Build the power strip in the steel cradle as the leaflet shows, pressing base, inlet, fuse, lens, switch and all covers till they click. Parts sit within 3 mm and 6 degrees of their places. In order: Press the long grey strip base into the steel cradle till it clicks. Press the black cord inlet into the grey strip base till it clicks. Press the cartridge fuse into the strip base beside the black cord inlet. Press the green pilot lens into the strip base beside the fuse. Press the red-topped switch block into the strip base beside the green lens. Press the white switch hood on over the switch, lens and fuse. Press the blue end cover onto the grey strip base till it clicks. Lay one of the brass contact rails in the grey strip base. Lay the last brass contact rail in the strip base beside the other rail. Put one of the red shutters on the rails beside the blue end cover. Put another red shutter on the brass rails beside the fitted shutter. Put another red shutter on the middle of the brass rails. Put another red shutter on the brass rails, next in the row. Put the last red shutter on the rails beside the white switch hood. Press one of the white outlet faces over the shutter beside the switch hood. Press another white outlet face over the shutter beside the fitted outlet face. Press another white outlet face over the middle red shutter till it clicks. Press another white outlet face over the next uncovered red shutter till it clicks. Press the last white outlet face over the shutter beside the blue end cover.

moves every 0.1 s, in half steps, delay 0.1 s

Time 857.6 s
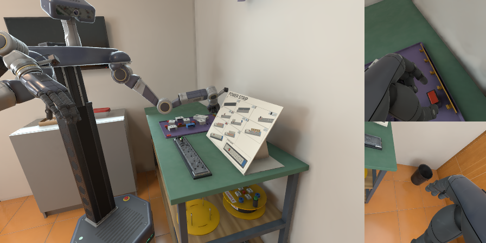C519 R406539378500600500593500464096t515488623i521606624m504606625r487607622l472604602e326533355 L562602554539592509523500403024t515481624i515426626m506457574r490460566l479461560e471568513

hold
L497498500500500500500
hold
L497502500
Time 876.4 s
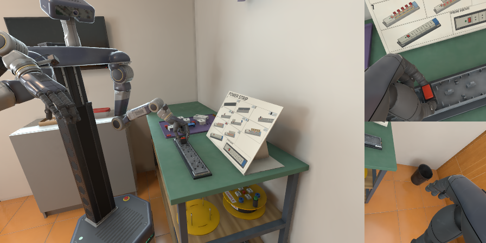C519 R406539378500600500593500464096t515488623i521606624m504606625r487607622l472604602e326533355 L496606469511590457404498470013t514473624i515434625m506455563r490457556l478458551e399591514

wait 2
L498504501
L500502503
hold
L498502504
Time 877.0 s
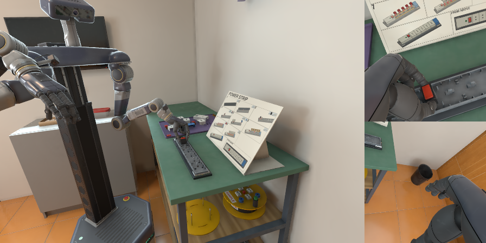C519 R406540378500600500593500464096t515488623i521606624m504606625r487607622l472604602e326533355 L496606470511590457404498471014t514473624i515434625m506455563r490457556l478458551e399591514

L498504504
hold
L498504501
L500506500
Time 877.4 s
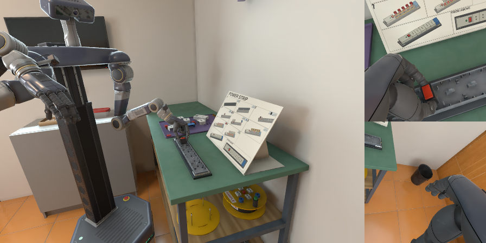C519 R406540378500600500593500464096t515488623i521606624m504606625r487607622l472604602e326533355 L496606470511590457404498470014t514473624i515434625m506455563r490457556l478458551e398591514

hold
hold
L498502501489500498500
L498500504479500495500
L498500504485500496500
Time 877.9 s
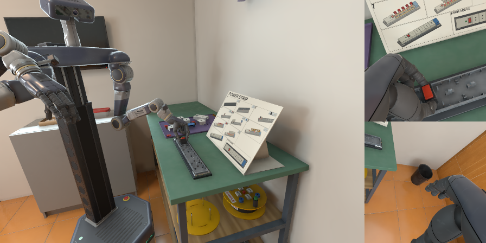C519 R406540378500600500593500464096t515488623i521606624m504606625r487607622l472604602e326533355 L496606470512588454404498470014t514473624i515434625m506455563r490457556l478458551e397591514

L498500504
L499500506
L497500507
hold
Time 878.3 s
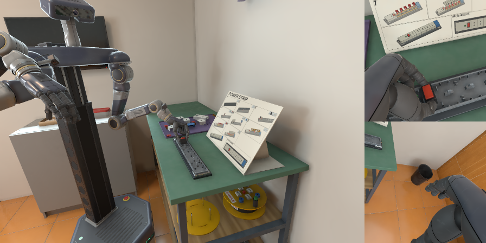C519 R406540378500600500593500464096t515488623i521606624m504606625r487607622l472604602e326533355 L496606470513585449404497471014t514473624i515434625m506455563r490457556l478458551e394590514

hold
L500498503
hold
hold
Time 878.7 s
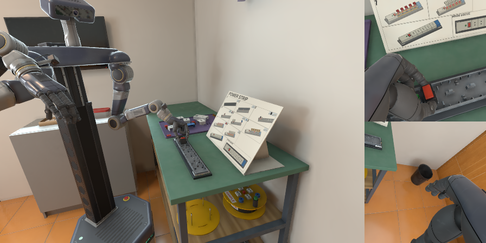C519 R406540378500600500593500464096t515488623i521606624m504606625r487607622l472604602e326533355 L495606470513585449404497471014t514473624i515434625m506455563r490457556l478458551e394590514

L498500501501502502500
L500502500504502502500
L502502499508502504500
L500502497512500504500
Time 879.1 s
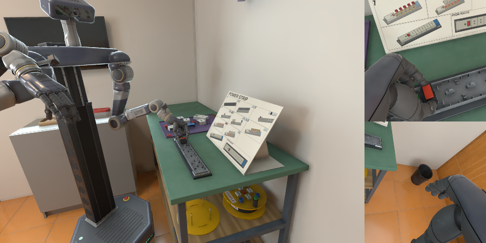C519 R406540378500600500593500464096t515488623i521606624m504606625r487607622l472604602e326533355 L495606470511587451404496472014t514473624i515434625m506455563r490457556l478458551e396590514

L499500496514500502500
L500500497512500504500
L500500500507500503500
hold
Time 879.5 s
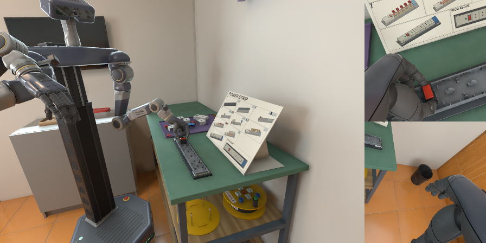C519 R406540378500600500593500464096t515488623i521606624m504606625r487607622l472604602e326533355 L496607470509591459404497471014t514473624i515434625m506455563r490457556l478458551e400591514

hold
hold
L500504500503500500500t504470489i505528489r500500501
L499508498t505462483i507536483
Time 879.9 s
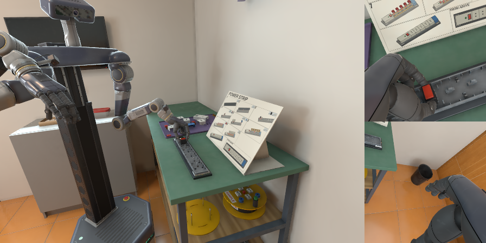C519 R406540378500600500593500464096t515488623i521606624m504606625r487607622l472604602e326533355 L496607470509591459404497471014t514473624i515434625m506455563r490457556l478458551e400591514

L499512498503500500500t506461482i507537482
L499516498r500499500
L500518500i507538482
L500522500
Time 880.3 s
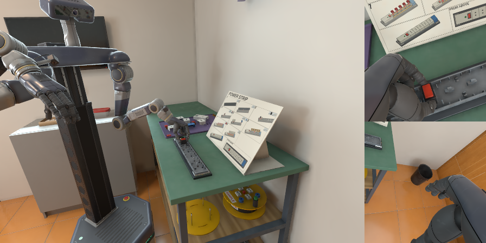C519 R406539378500600500593500464096t515488623i521606624m504606625r487607622l472604602e326533355 L496607469510591461404498471012t515472624i515434625m506455563r490457556l478458551e400591514

hold
Li508538481
hold
L502518499
L500512500
L500504503
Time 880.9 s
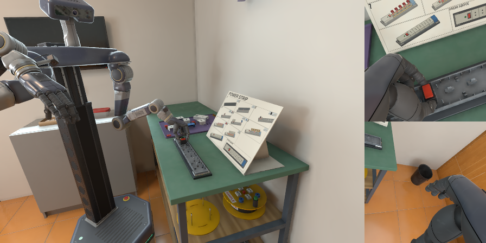C519 R406539378500600500593500464096t515488623i521606624m504606625r487607622l472604602e326533355 L496608469510591460404499471012t514472623i515435625m506455563r490457556l478458551e400591514

L500498503
L500492503
hold
hold
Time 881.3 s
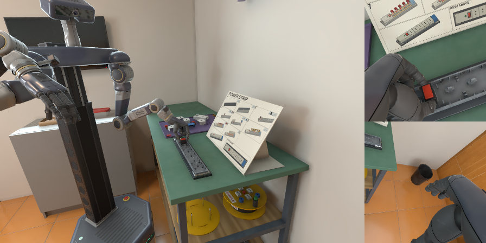C519 R406540378500600500593500464096t515488623i521606624m504606625r487607622l472604602e326533355 L496607469509592461404497471013t514473624i515435625m506455563r490457556l478458551e401592514

hold
Lt503479494i504521493
Lt500501500i500501500
Lt500501500i500499500
Lt500502500i499497500
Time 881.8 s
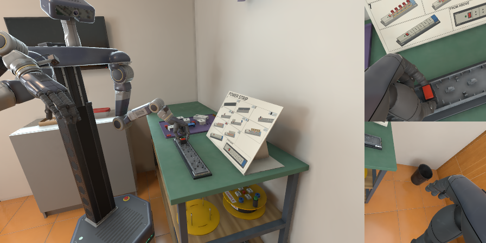C519 R406539378500600500593500464096t515488623i521606624m504606625r487607622l472604602e326533355 L496607469509592461404497471014t514474624i516434625m506455563r490457556l478458551e400591514

Lt500502500i500497500
Lt501506500i500494500m500501503r500501502l500501501
Lt501505500i500496500m500501506r500502506l500500503
Lt501503500r500501504l500501503
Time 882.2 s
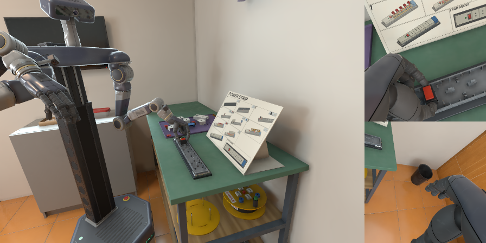C519 R406539378500600500593500464096t515488623i521606624m504606625r487607622l472604602e326533355 L496606469509592461404498471020t514477624i515430626m506456563r490457557l478459551e401591514

Lt501500500m500500506r500503504l501503504
Lm500500506r500502504l501502505
L497490510r500501505
L496474522503496500500r500500502
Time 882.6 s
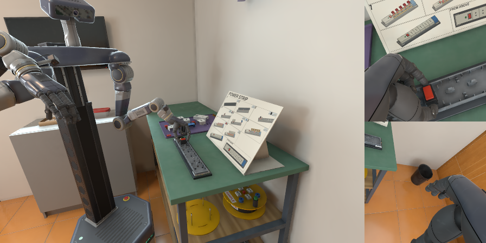C519 R406540378500600500593500464096t515488623i521606624m504606625r487607622l472604602e326533355 L496606469509592461404497471023t515480624i515427626m506457571r490460563l479461556e401592514

L496466535504494502500r500499502l500500502
L496470542507492503500r500500501
L497482537
L498492518
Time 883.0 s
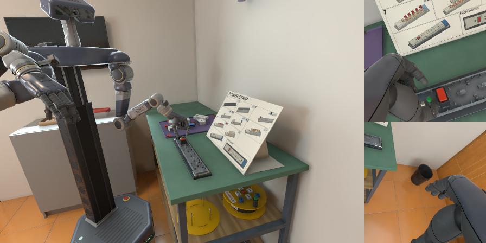C519 R406540378500600500593500464096t515488623i521606624m504606625r487607622l472604602e326533355 L495601476510593464406497467023t515480624i515427626m506457574r490460566l478461560e402592513

L499498506
hold
hold
Li500498500m500500501
Lt500507501i501490501m499499510
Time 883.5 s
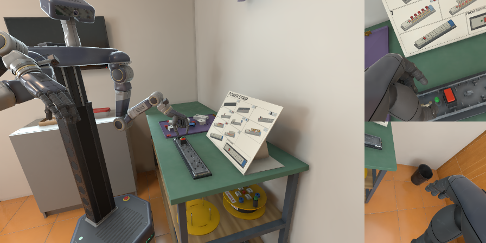C519 R406540378500600500593500464096t515488623i521606624m504606625r487607622l472604602e326533355 L495600478510593465406497467023t515480624i515427626m506457574r490460566l478461560e402592513

L498500501500498500500t500519502i503480501m498486535
Lt500527500i506473499m498458547
Lt500525498i505481499m500446539
Li506488498m502452517
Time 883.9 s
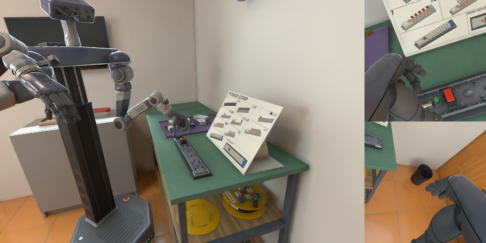C519 R406540378500600500593500464096t515488623i521606624m504606625r487607622l472604602e326533355 L495600478510593465406497466070t515502626i519402626m504432618r490460566l478461560e402592513

Li504495499m502474502
Lm501488499
hold
Lm500498500
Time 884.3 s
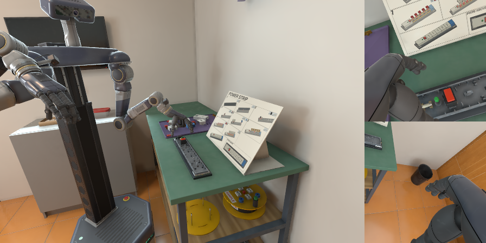C519 R406540378500600500593500464096t515488623i521606624m504606625r487607622l472604602e326533355 L495600478510593465406497466096t515512623i524396625m506394625r490460566l478461560e402592513

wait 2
L511478529504496502500t500492502i500503501m500503500
L522462558510490503500t500483502i500512501m500512500
L529466582513484505500t500484501
L534480596515482507500t500489500i500509499m500512500
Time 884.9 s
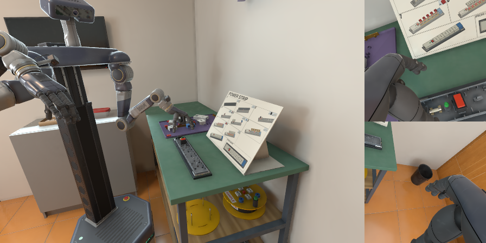C519 R406540378500600500593500464096t515488623i521606624m504606625r487607622l472604602e326533355 L498595486510595470408498461083t515501625i524404627m506401625r490460566l478461560e410593511

L536488602515482507500t500498499i500506499m500505500
L537492604516480508500t500499500i500503500m500505500
L537496604516480508500t500498500i500500501m500501500
L539498603516480508500t500493500i500501500m500502500r500500499l501500499
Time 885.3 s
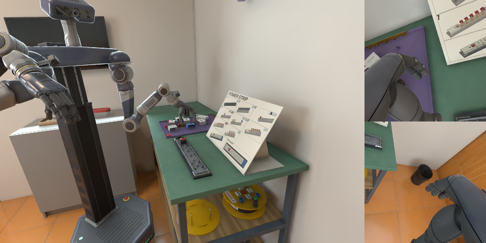C519 R406540378500600500593500464096t515488623i521606624m504606625r487607622l472604602e326533355 L505593506508598481414498450070t515495624i524411625m506409625r490460566l478461560e419593510

L539500603516480508500t500499500m500503500r500500499l501500500
L537502604517480510500t500495500l500500499
L537504604515480511500t500503500r500500501l500500501
L539504603514480510500l500499500
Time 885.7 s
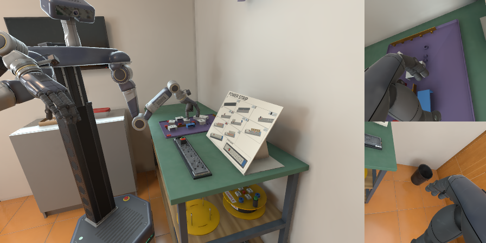C519 R406540378500600500593500464096t515488623i521606624m504606625r487607622l472604602e326533355 L514593529503600493422498437064t515491624i524412625m506412625r490460566l479461559e432591511

L539506603514482510500l500500501e553480526
L539508603514482510500
L539510603514480510500
L539514600513480511500
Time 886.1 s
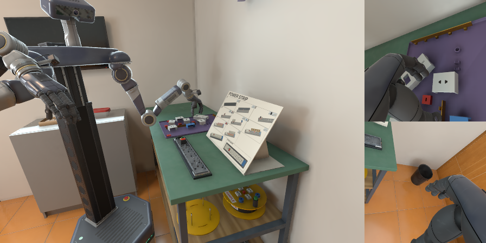C519 R406539378500600500593500464096t515488623i521606624m504606625r487607622l472604602e326533355 L522594551495600503432498427066t515493624i524412625m506413625r490460567l479461560e444587516

L536518592513482511500r500500499l500500499
L531522581511486509500
L522528558507490507500
L513532535505492504500
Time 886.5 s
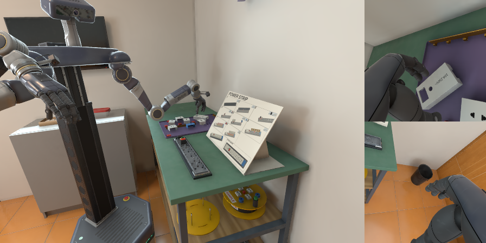C519 R406539378500600500593500464096t515488623i521606624m504606625r487607622l472604602e326533355 L530598572485598510442499418066t515493624i524412625m506413625r490460566l478461560e455580521

L504520517
hold
L499500498
hold
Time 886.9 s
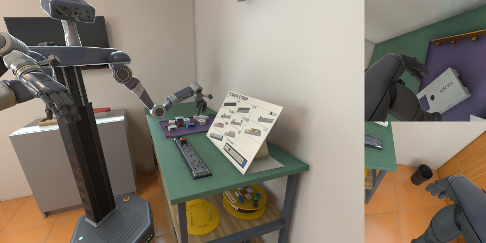C519 R406539378500600500593500464096t515488623i521606624m504606625r487607622l472604602e326533355 L531603577482598511446500416066t515493624i524412625m506413625r490460566l478461559e457579523

L499504498
L498518501
L498534504
L498534504
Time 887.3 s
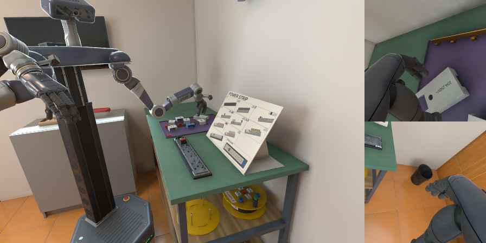C519 R406539378500600500593500464096t515488623i521606624m504606625r487607622l472604602e326533355 L532606577483598511445500416066t515493624i524412625m506413625r490460566l478461559e456579523

L498524501
L497512500
hold
hold
